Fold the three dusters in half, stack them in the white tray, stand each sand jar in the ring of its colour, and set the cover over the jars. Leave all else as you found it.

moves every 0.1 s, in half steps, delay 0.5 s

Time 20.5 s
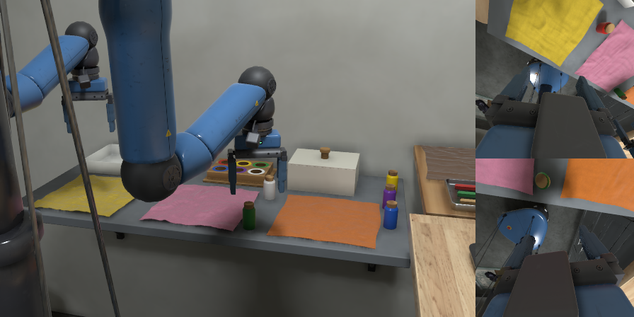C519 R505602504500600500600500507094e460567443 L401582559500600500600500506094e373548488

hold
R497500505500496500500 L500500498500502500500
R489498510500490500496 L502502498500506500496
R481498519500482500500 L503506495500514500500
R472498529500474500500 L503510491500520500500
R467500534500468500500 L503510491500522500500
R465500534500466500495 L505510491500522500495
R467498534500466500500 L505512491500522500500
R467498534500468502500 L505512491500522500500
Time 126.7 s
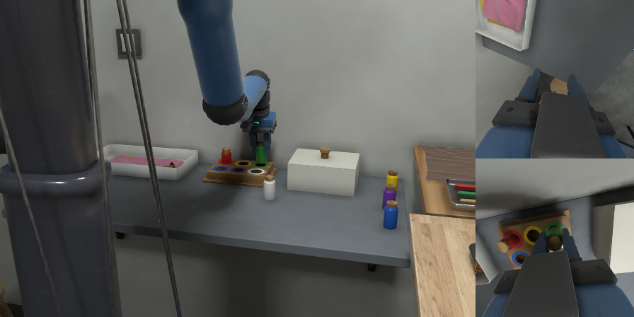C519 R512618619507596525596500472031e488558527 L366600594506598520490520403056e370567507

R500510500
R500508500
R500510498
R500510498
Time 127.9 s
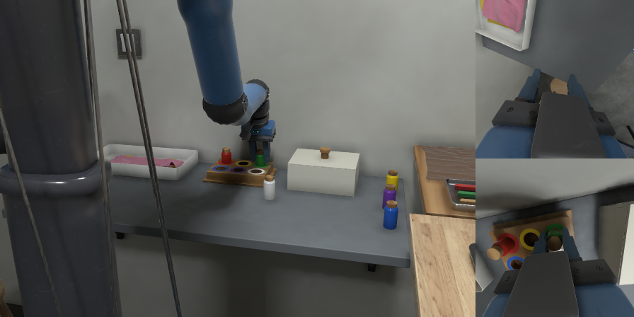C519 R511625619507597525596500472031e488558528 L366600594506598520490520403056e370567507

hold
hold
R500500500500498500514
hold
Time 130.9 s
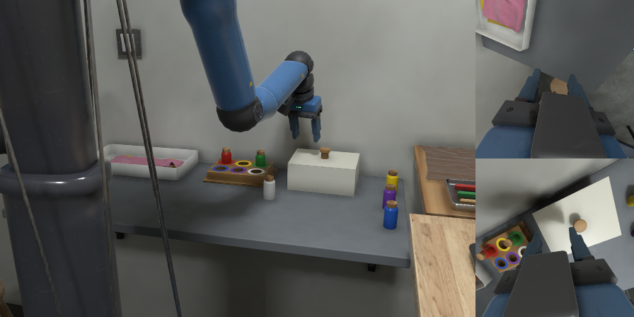C519 R547602602516595526585500447056e496560519 L366600594506598520490520403056e370567507

R591502461502520498500
R589506461502518498500
R585520464500516498500
R584532470500516500500
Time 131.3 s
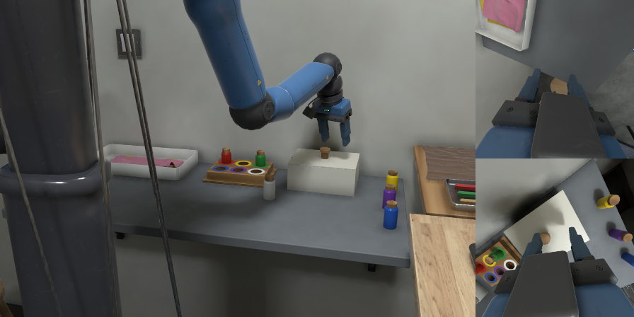C519 R567602593521595525576500435056e502558519 L366600594506598520490520403056e370567507

R579540473500514500500
R567540477500512498500
R540532485
R512520496
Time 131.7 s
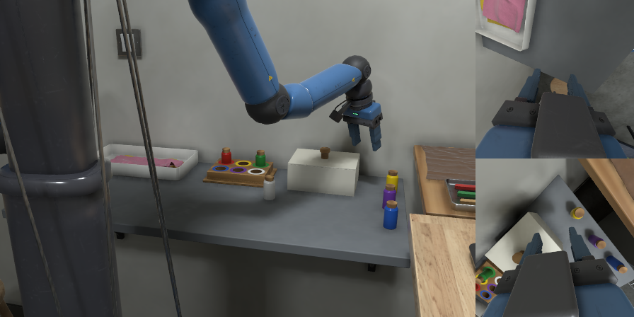C519 R587603585525594523566500425056e511555519 L366600594506598520490520403056e370567507

R498510500500500500500
R498502500
hold
hold
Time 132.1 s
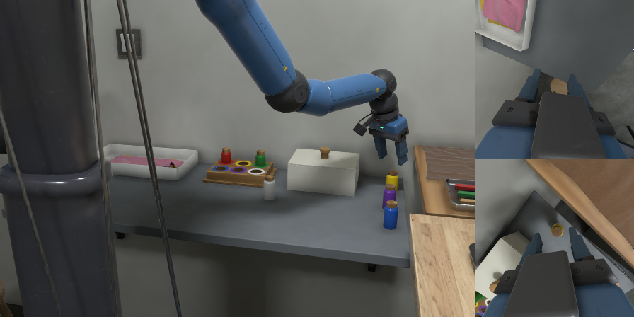C519 R603612579527594520559500419056e521549521 L367600594506598520490520403056e370567507

R500506502
R498512502
R498520502
R499528504
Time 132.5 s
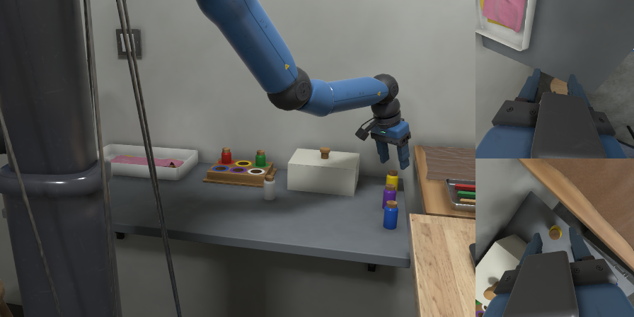C519 R603614579527594520559500419056e523548521 L366600594506598520490520403056e370567507

R498530502
R500530500
R500530500
R500530500
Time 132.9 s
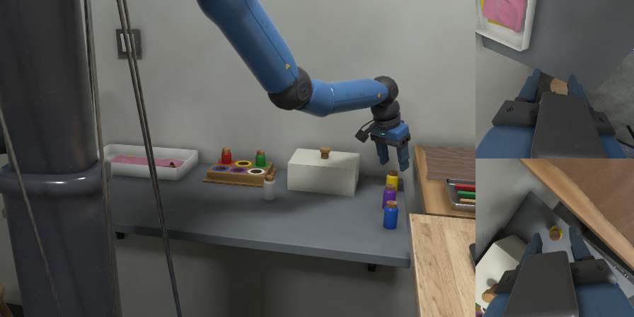C519 R603616579527594520559500419056e523548521 L367600594506598520490520403056e370567507

R500524500
R500516498
hold
R500500500
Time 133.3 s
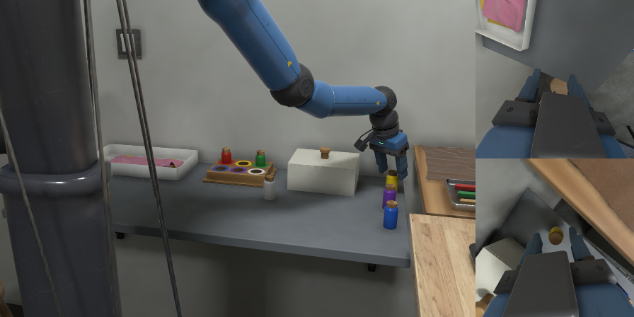C519 R603623580527594520559500419056e524547522 L366600594506598520490520403056e370567507

hold
hold
R500500500500500500465
hold
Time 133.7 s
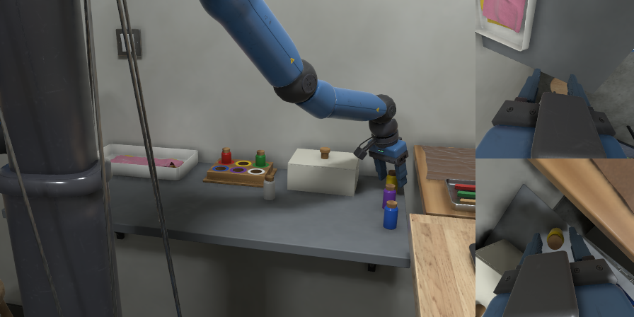C519 R603628580527594520559500419056e526545524 L367600594506598520490520403056e370567507

hold
hold
hold
hold
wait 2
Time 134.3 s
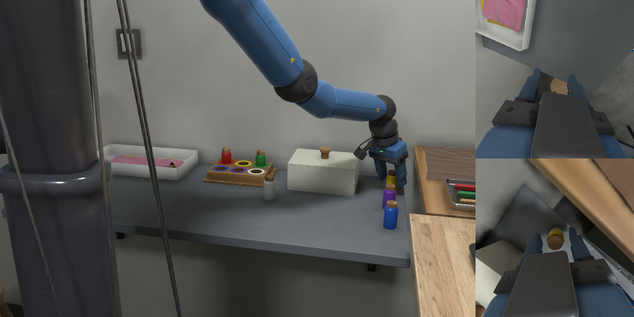C519 R603627580527594520559500419048e526545524 L367600594506598520490520403056e370567507

R500488500
R500476500
R500460500
R498450498
R498444498502498498500
R498444498
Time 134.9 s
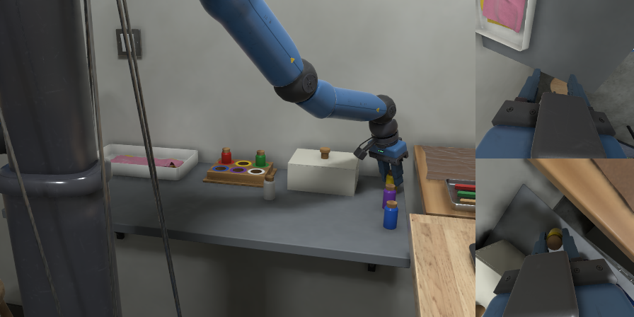C519 R603627580527594520559500419031e526545524 L367600594506598520490520403056e370567507

R498444500500500500500
R494446503
R472454513500496500500
R447462523500490500500
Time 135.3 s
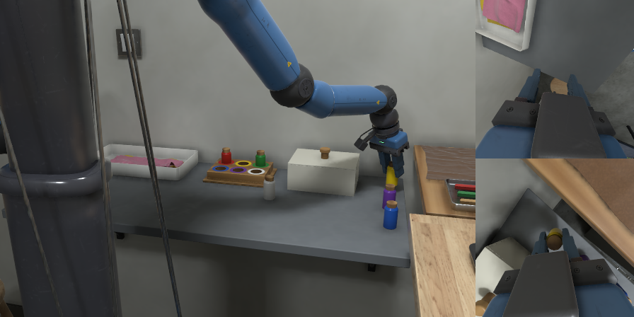C519 R603620580527594520559500419031e524547522 L367600594506598520490520403056e370567507

R430468530500486500500
R422474531500486500500
R418478532500486500500
R418478534500486500500
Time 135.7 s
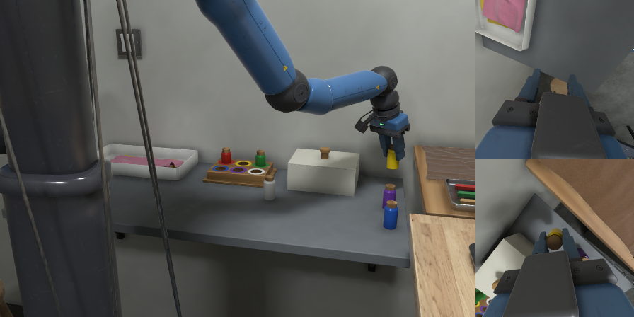C519 R602607580528594521559500419031e521549521 L367600594506598520490520403056e370567507

R420480533500486502500
R422482533500484502500
R421488535500482500500
R419494538500482500500
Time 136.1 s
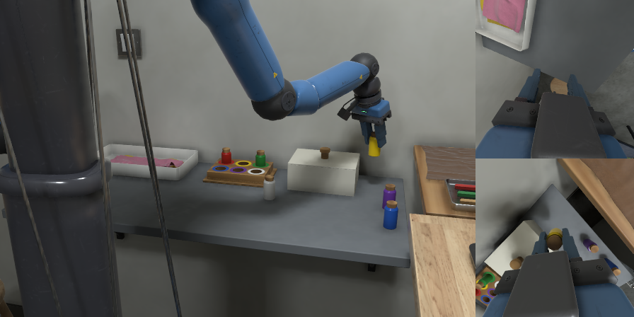C519 R588600586526594523566500425031e513554520 L367600594506598520490520403056e370567507

R417498536500480500500
R419500536500480500500
R419502536500482500500
R418506534500484502500
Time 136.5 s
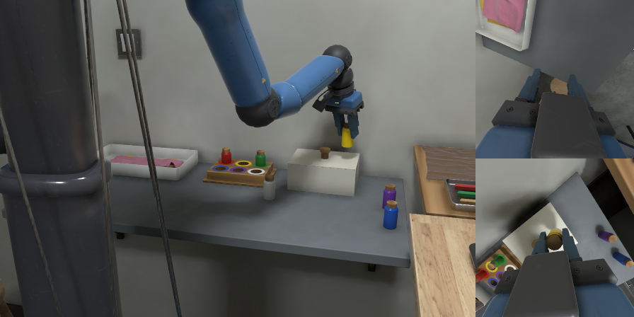C519 R570596593523594526574500433031e505557519 L367600594506598520490520403056e370567507

R418510534500484502500
R418514534500486500500
R418516532500488500500
R420516531500488500500
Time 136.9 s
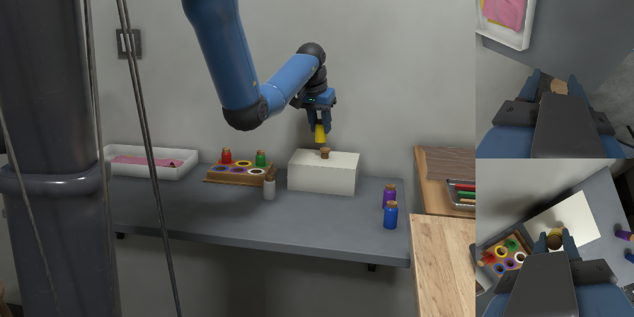C519 R552595601520594529583499444031e498559519 L366600594506598520490520403056e370567507

R420516531500486500500
R418514532500486502500
R418514532500488502500
R420516531500488500500
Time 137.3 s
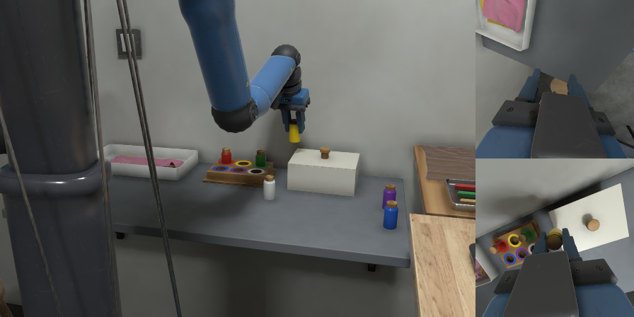C519 R534597609516594531589499455031e492560520 L367600594506598520490520403056e370567507

R426520529500488500500
R435524525500488500500
R458526517
R483528507
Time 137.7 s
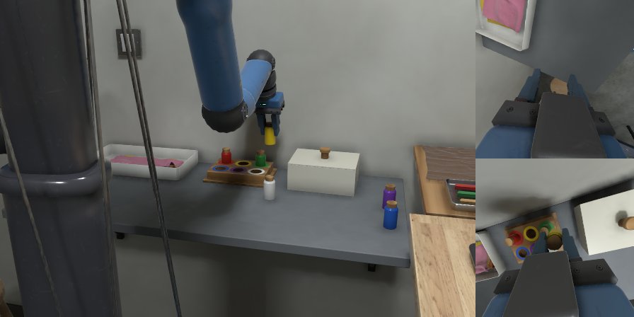C519 R516601616513594532593499464031e487560521 L366600594506598520490520403056e370567507

R498528500
R502530498
R502530498
R500528500
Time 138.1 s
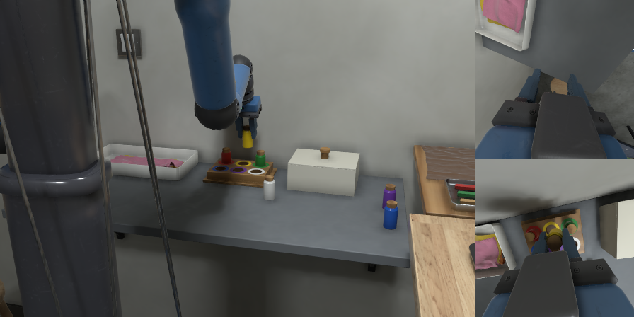C519 R500606622511594533596499472031e483560524 L366600594506598520490520403056e370567507

R500520500
R500514500
hold
hold
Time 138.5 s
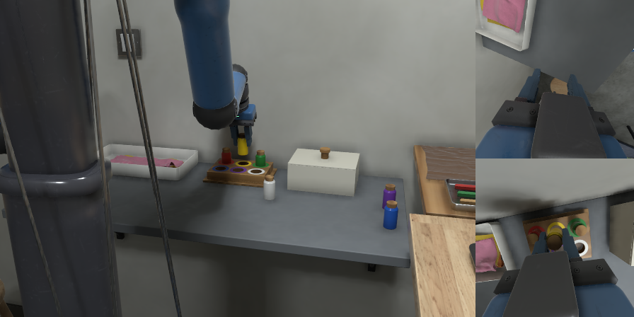C519 R498612623510594533596499473031e482560524 L367600594506598520490520403056e370567507

hold
R500500500500500502500
R500502502
R500506502
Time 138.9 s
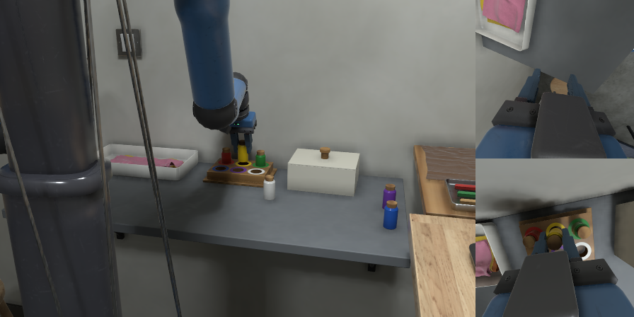C519 R498618623510594533596499473031e482560524 L366600594506598520490520403056e370567507

R500510500
R500510500
R500510500
R500510500
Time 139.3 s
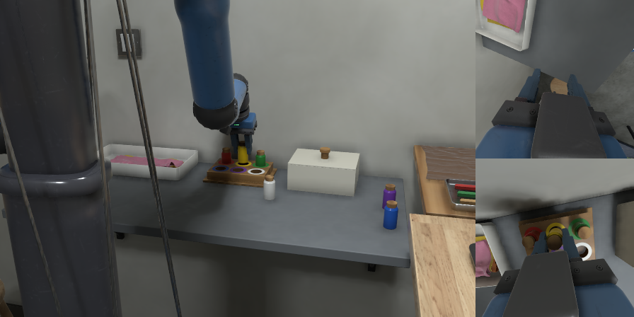C519 R498618623509594533596500473031e482560524 L366600594506598520490520403056e370567507

R500510498
R500510500
R500510500
R500510500
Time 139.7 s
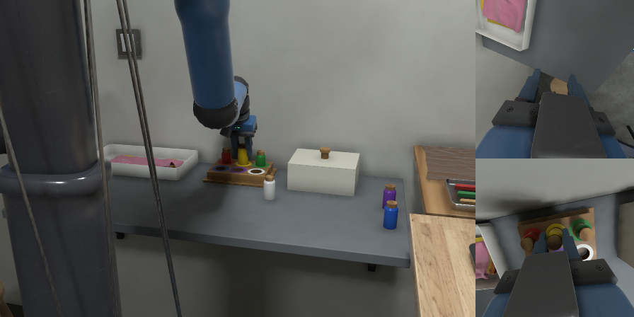C519 R498620623509594533596500473031e482559525 L367600594506598520490520403056e370567507

R500510498
R500510500
R500510500
R500500500
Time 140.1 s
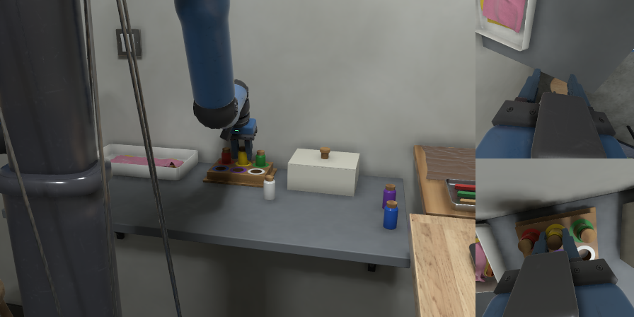C519 R498623623509594533596500473031e482559525 L366600594506598520490520403056e370567507

hold
hold
hold
hold
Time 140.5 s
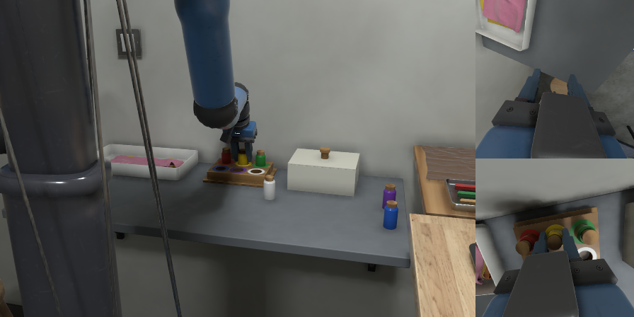C519 R498624623509594533596500473031e483559525 L366600594506598520490520403056e370567507

hold
R500498498500500500511
R500500498
hold
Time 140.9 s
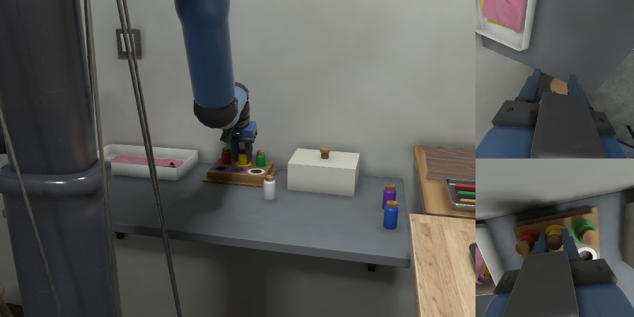C519 R498624623509594533596500473031e483559525 L367600594506598520490520403056e370567507

hold
hold
hold
R500490500
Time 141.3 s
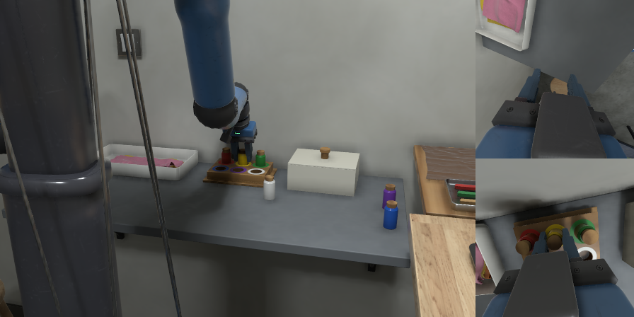C519 R498624623509594533596500473031e482559525 L366600594506598520490520403056e370567507

R500480500
R500468500
R500460500
R502454500
R505456495500500500504
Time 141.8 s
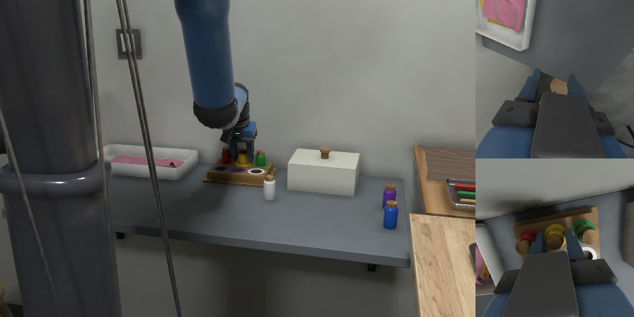C519 R498624623509594533596500473042e482559525 L366600594506598520490520403056e370567507

R522464474500504500500
R540474451498510502508
R554482432498516502500
R560488423498518500504
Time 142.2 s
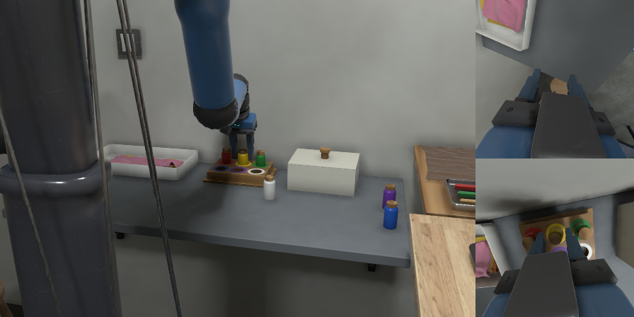C519 R498617623509594533596500473042e482560525 L366600594506598520490520403056e370567507

R562490419496518501500
R564490419496516501500
R564494421498516500500
R564496422498518500500
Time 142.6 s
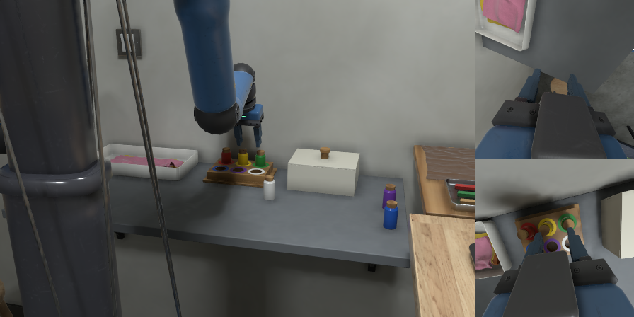C519 R504610616510594532595501468050e483561520 L366600594506598520490520403056e370567507

R568500424496518501500
R571502425498518500503
R571504425498518500500
R571504427498518500500
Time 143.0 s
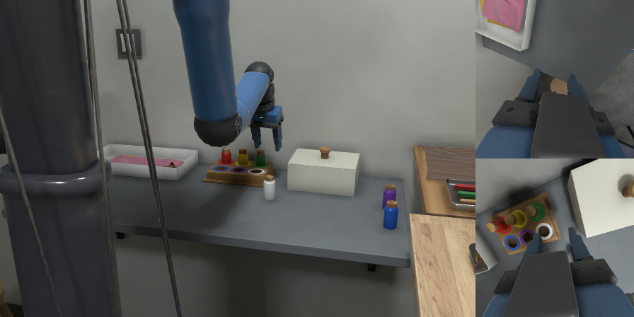C519 R518607598513595529590501456054e484565508 L367600594506598520490520403056e370567507

R571506429498518500500
R571506427498518500500
R573504427498518500500
R573504427498518500500
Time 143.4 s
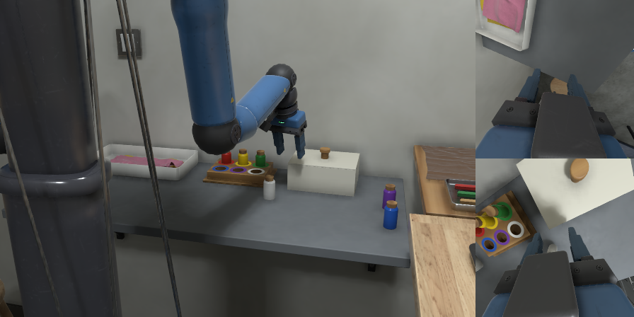C519 R533607581516595526583501444054e484566499 L366600594506598520490520403056e370567507

R571504427498518500500
R571504427498518500500
R571504427498518500500
R571504427496518501500
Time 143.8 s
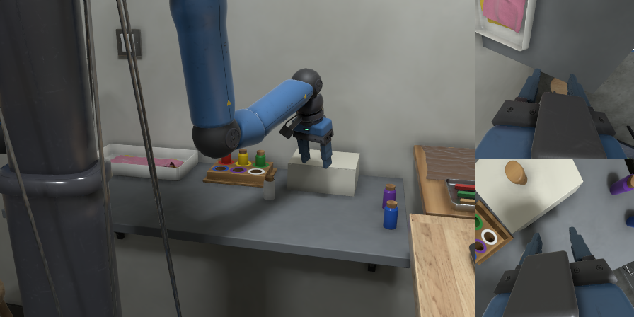C519 R549609565518596523575501433057e484566495 L366600594506598520490520403056e370567507

R573504427496518501500
R571506427498518500500
R567508430498518500500
R561510437498516500500
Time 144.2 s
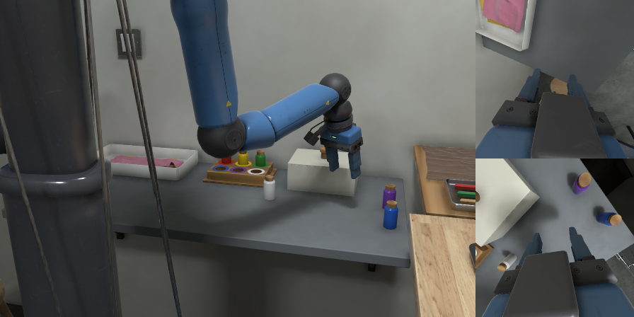C519 R565610549520596519565502424057e486566495 L366600594506598520490520403056e370567507

R536514462
R512516488
R500510500500502498500
hold
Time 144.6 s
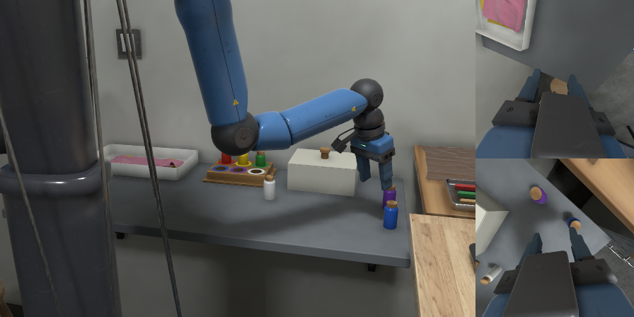C519 R580611533521597515554501416057e493565495 L367600594506598520490520403056e370567507

hold
hold
R500506500
R500512500
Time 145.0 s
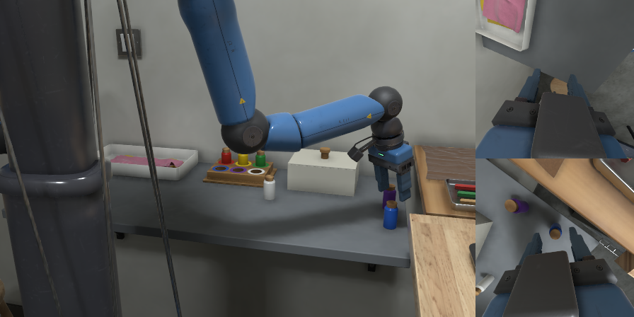C519 R587614526522597513549501413057e498564495 L367600594506598520490520403056e370567507

R500520500
R500526500498500500500
R498530500
R500530500
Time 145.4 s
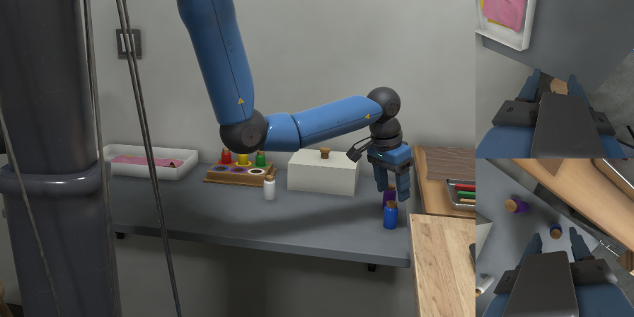C519 R587614527523597513549500413057e498564495 L366600594506598520490520403056e370567507

R500530498
R500528498
R500522500
R500516500
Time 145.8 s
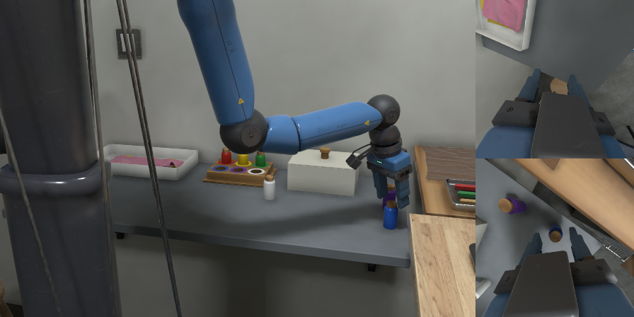C519 R587619527522597512549500413057e498564495 L366600594506598520490520403056e370567507

hold
hold
hold
R500500500500500500464
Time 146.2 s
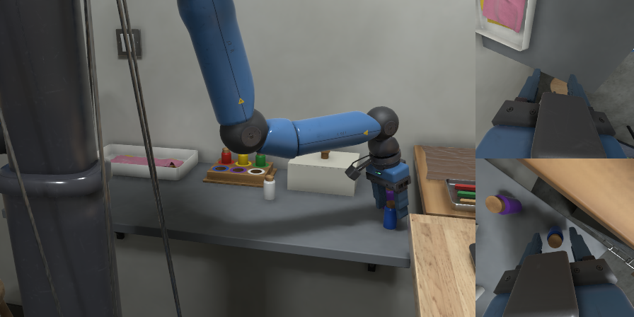C519 R587626527522597512549500413057e498564495 L367600594506598520490520403056e370567507

hold
hold
hold
hold
hold
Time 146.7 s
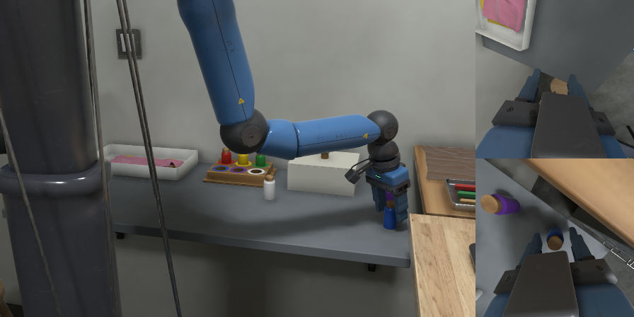C519 R587627527522597512549500413057e498564495 L366600594506598520490520403056e370567507

hold
hold
R500488500
R500476500
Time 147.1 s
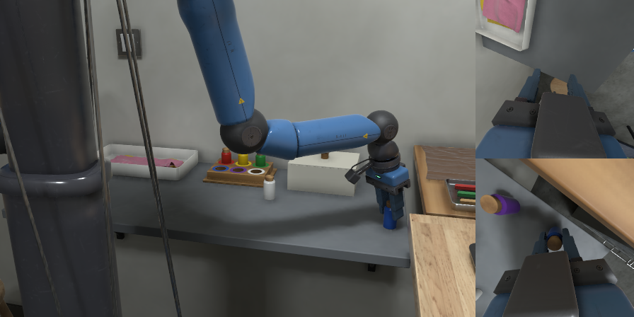C519 R587627527522597512549500413031e498564495 L367600594506598520490520403056e370567507

R500460500
R498448500
R498444498
R498446500
R493446507502498500500
R482452515502496500500
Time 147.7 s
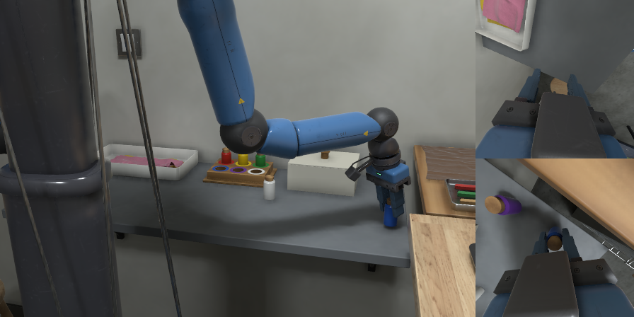C519 R587625527522597512549500413031e498564495 L367600594506598520490520403056e370567507

R461470531500490500500
R439488549500486500500
R430496556500486500500
R430500556500486500500
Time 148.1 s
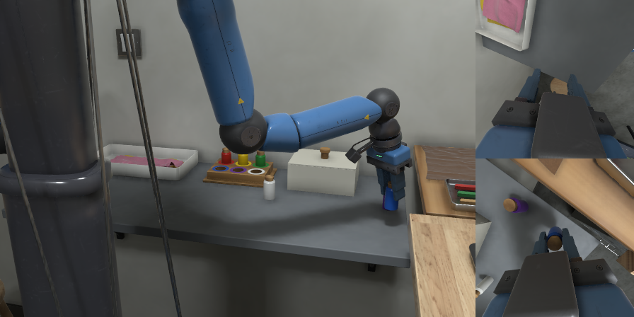C519 R587613527522597512549500413031e498565495 L366600594506598520490520403056e370567507

R430500556500484500500
R432500556500484500500
R430500556500486502500
R430500556502486502500
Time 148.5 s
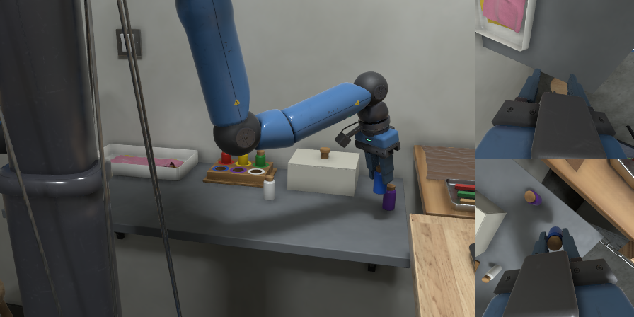C519 R578606533522597514554500416031e493565495 L367600594506598520490520403056e370567507

R430500556502484500500
R430500556500484500500
R430498556500484502500
R432498556500486502500
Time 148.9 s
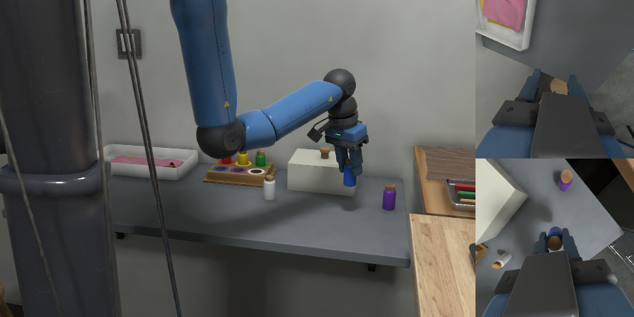C519 R563606546521597516564499423031e485566494 L366600594506598520490520403056e370567507

R432500556500486500500
R430500556502484500500
R430498556502484502500
R430498556500486502500
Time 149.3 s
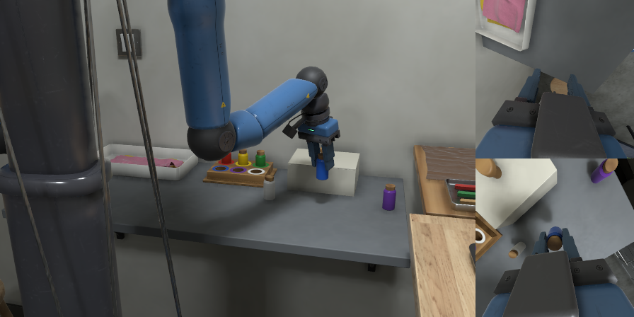C519 R547607558519597518572499430031e481567492 L367600594506598520490520403056e370567507

R430500556500486500500
R430500556500484500500
R432498556500484502500
R432498556500486502500
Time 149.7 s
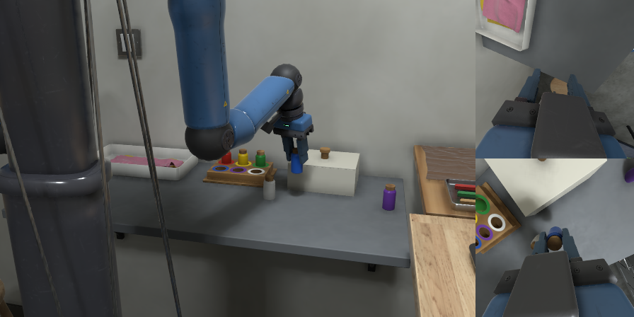C519 R532607570517597520579499439031e480567493 L367600594506598520490520403056e370567507

R430500556502486502500
R430500556502484500500
R430498554500484500500
R430498554500486502500
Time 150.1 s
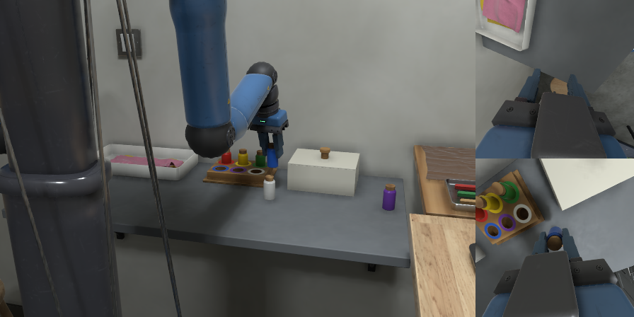C519 R517607583514597522586499448031e481567497 L366600594506598520490520403056e370567507

R430498556500486502500
R434500554500484500500
R444508544500488500500
R459518533500492500500
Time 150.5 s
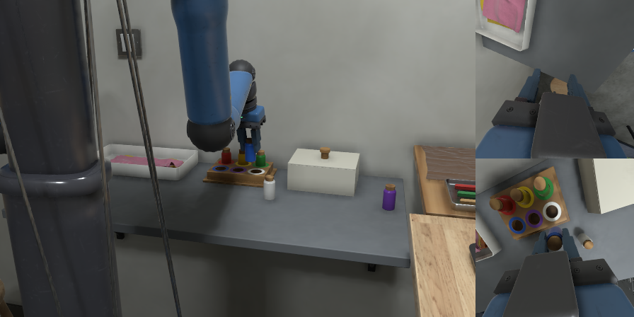C519 R501607595512596524591499458031e481566504 L367600594506598520490520403056e370567507

R479526518500494502500
R493528505
R500530498502500500500
R500528498
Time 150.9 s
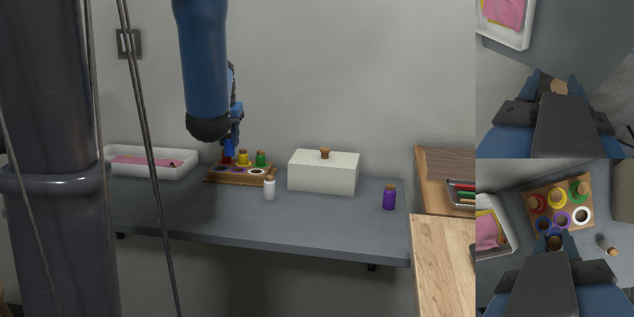C519 R486607607509597524595499469031e479563514 L366600594506598520490520403056e370567507

R500522500
R500514500
R500508500
hold
